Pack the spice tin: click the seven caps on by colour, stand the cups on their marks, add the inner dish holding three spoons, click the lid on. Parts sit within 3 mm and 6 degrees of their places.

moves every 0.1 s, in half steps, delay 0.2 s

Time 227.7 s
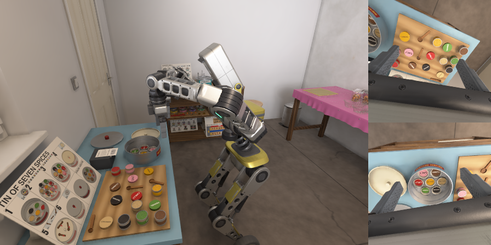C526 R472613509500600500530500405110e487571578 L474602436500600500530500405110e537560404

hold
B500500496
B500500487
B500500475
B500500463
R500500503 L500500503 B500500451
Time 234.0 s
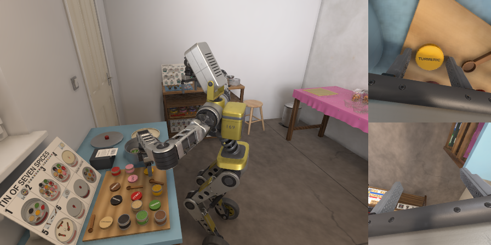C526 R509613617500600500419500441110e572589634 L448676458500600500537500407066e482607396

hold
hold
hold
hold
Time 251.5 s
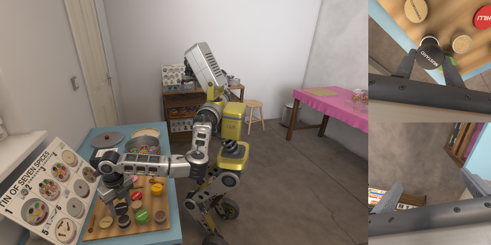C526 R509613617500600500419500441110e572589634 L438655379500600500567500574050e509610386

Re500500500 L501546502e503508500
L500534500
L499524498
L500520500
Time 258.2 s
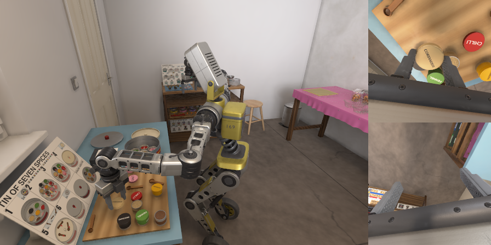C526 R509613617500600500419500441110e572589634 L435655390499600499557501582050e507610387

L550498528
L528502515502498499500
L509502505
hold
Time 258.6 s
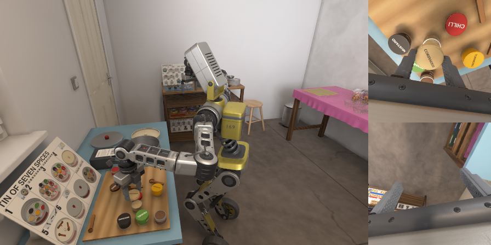C526 R509613617500600500419500441110e572589634 L446654396499600499557501582050e516610386

hold
L500526500502500499500e498506501
L502552499e503506500
L502554499502500499500e506504500
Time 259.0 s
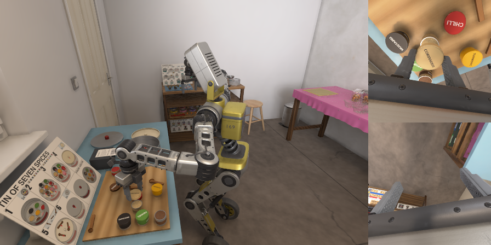C526 R509613617500600500419500441110e572589634 L447655397500600500556501583050e517610386

L500546500
L500534500
L500524500
L500520500
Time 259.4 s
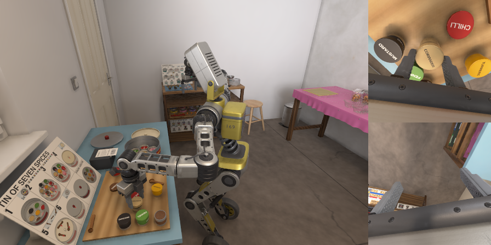C526 R509613617500600500419500441110e572589634 L447666396501600501556499583050e518611386

L500520500
L500524500
L502532499
hold
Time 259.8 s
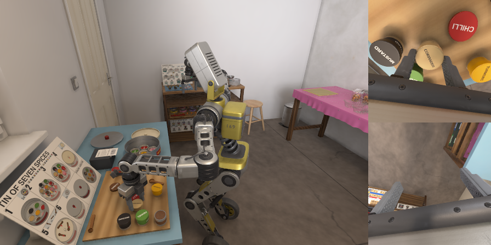C526 R509613617500600500419500441110e572589634 L447669396500600500556500583050e518611386

L503530500
hold
hold
L502502499
L502482499
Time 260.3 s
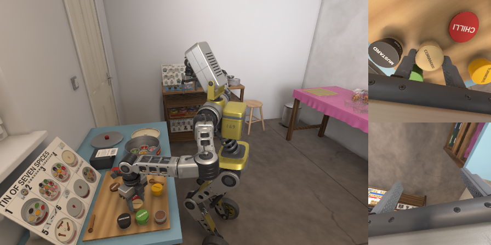C526 R510614617500600500419500441110e572589634 L447670396499600500556500583050e518611386

L501478502
L501486502
hold
hold
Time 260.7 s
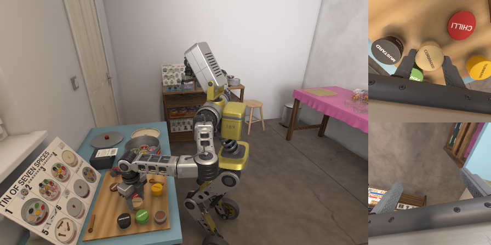C526 R509613617500600500419500441110e572589634 L447667397501600501556499583050e518611386

L500498500
L500500500e503508500
L500510500
L500520500
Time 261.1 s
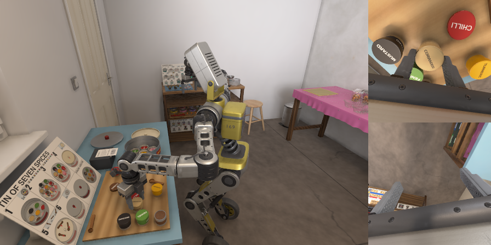C526 R509613617500600500419500441110e572589634 L447667396501600501556499583050e518610386

L500516500
hold
hold
L500502500500500500516
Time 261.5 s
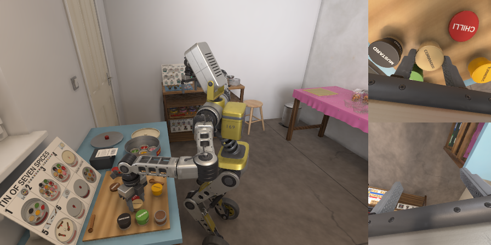C526 R509613617500600500419500441110e572589634 L447669396501600500556499583050e518611386

hold
hold
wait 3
L498466504
L496436514
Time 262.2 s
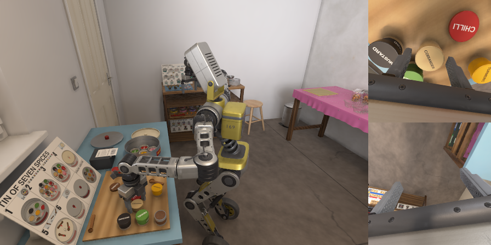C526 R509613617500600500419500441110e572589634 L447670396501600500556499583066e518611386

L486442546
L477468575
L476494580
L480512566
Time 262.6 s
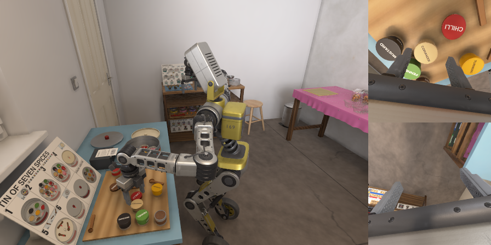C526 R509613617500600500419500441110e572589634 L445659403500600500556499583066e513610386

L490512537
hold
hold
L500500500
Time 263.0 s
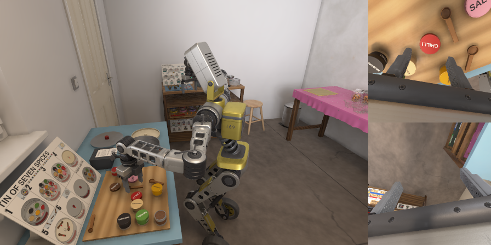C526 R509613617500600500419500441110e572589634 L441660415501600500556499583066e507610387

L500504500
L500522500e501506502
L499542498498500501500e503504500
Re500498500 L499558498e500502500
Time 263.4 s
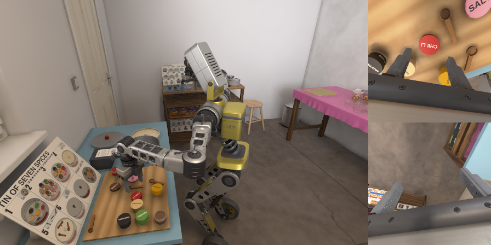C526 R509613617500600500419500441110e572589634 L442662415501600500556499583066e508610387

L500566500e498500501
L500550500
L500528500
L500512500
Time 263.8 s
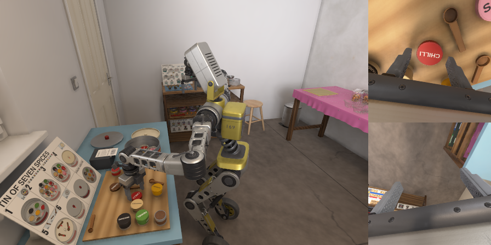C526 R509613617500600500419500441110e572589634 L441675415500600500556500583066e507610387

hold
hold
L500500500500500500468
hold
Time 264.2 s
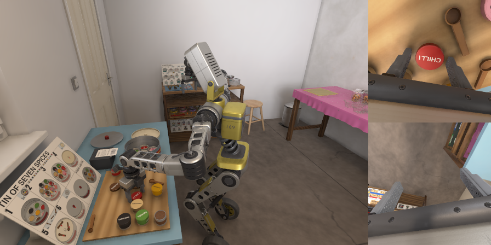C526 R509613617500600500419500441110e572589634 L441676415500600500556500583066e507610387

hold
hold
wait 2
L491474511
L479448525
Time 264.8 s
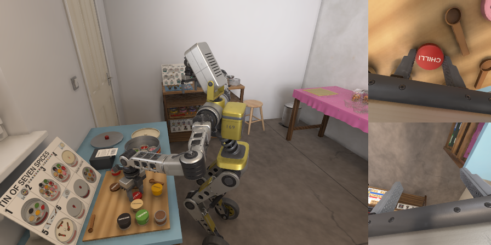C526 R509613617500600500419500441110e572589634 L441676415500600500556500583051e507610387

L462440542
L447444558
L436454570
L434464574
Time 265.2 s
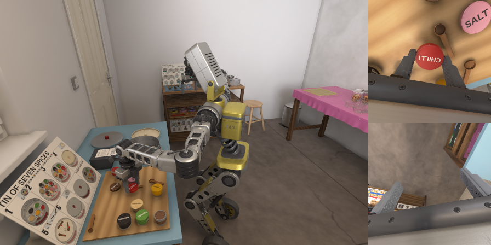C526 R509613617500600500419500441110e572589634 L433664423500600500556500583051e497610389

L434472577
L432476578
L429480578e418486561
L431484576e426482565
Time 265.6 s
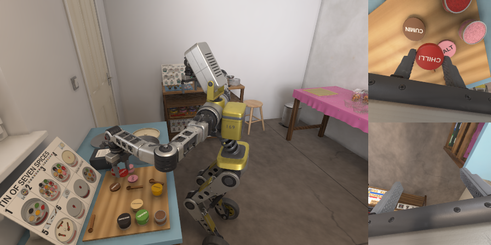C526 R509613617500600500419500441110e572589634 L419658440501600500556500583051e477609399

L443488563
L459490548
L477494525
hold
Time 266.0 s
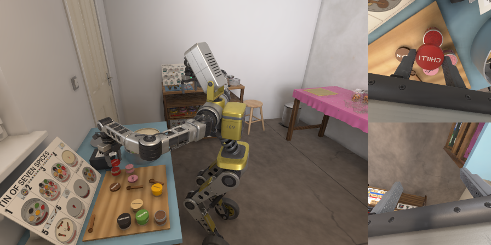C526 R509614617500600500419500441110e572589634 L407655453501600500556500583051e466606410

hold
L500500500
L501504502
L501526502
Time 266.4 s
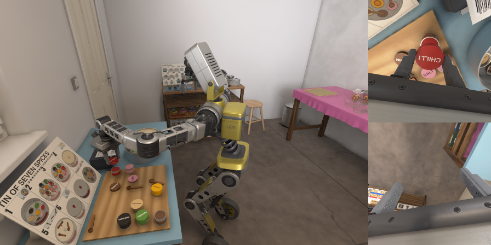C526 R509613617500600500419500441110e572589634 L405654455500600500556500583051e463606413

L502550499
L502554499
L500546500
L500534500
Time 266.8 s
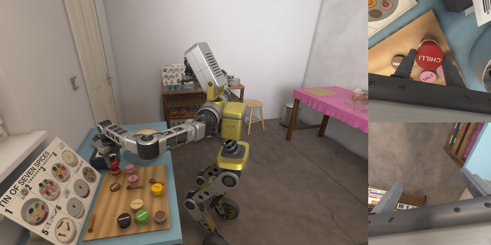C526 R509613617500600500419500441110e572589634 L405663455500600500556500583051e463608412

L500524500
L500520500
L500520500
L500524500
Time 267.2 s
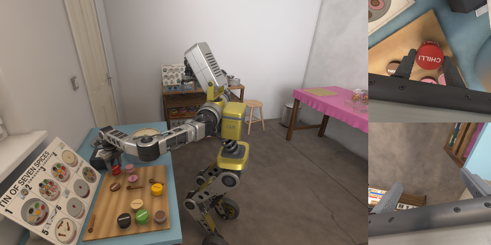C526 R509613617500600500419500441110e572589634 L405669455500600500556500583051e463610412

L499532498
L500532500
hold
hold
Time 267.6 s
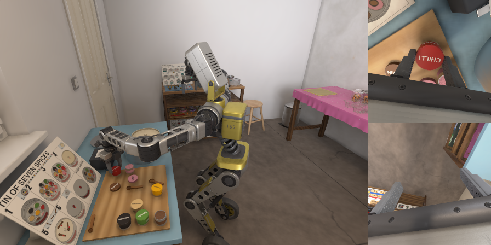C526 R510613617500600500419500441110e572589634 L405669455499600500556501583051e463610413

L502516499500500497500
L502502499
L502488499
L502478499
L500480500
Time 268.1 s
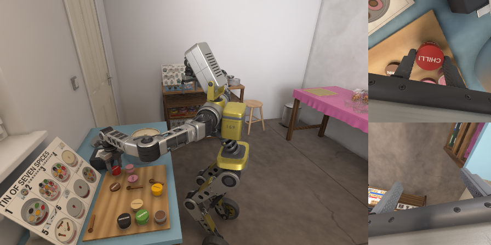C526 R509614617500600500419500441110e572589634 L405669455500600500556500583051e463610412

hold
hold
hold
L500512500
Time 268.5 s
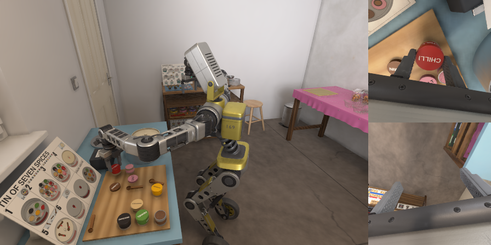C526 R509613617500600500419500441110e572589634 L405666455500600500556500583051e463609412

L500522500
L500516500
hold
hold
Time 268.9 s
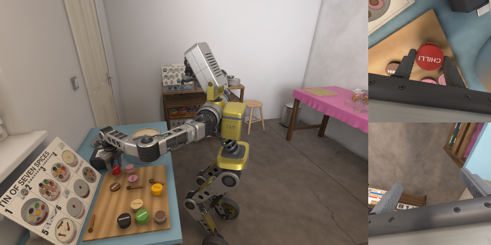C526 R509613617500600500419500441110e572589634 L405669455500600500556500583051e463610412

L500500500500500500515
hold
hold
hold
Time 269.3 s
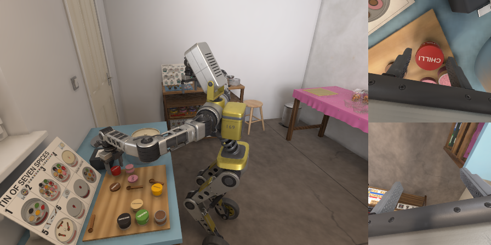C526 R509613617500600500419500441110e572589634 L405669455500600500556500583066e463610412

L503474497
L512450495
L537448485
L563462473
L581482463
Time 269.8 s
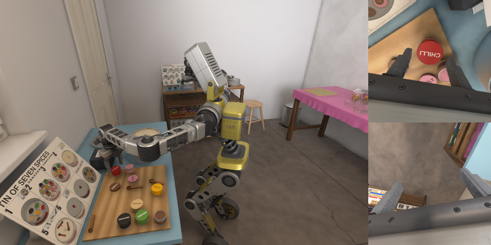C526 R509613617500600500419500441110e572589634 L406664455500600500556500583066e464609411

L586502462
L574510469
L554510478
L529506488
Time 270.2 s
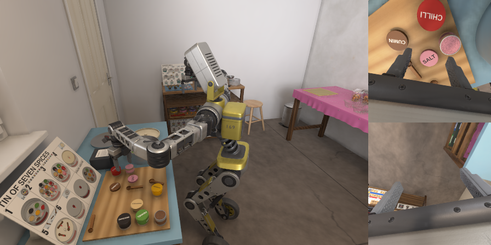C526 R509613617500600500419500441110e572589634 L425659447500600500556500583066e480609398

hold
L500502500
hold
hold
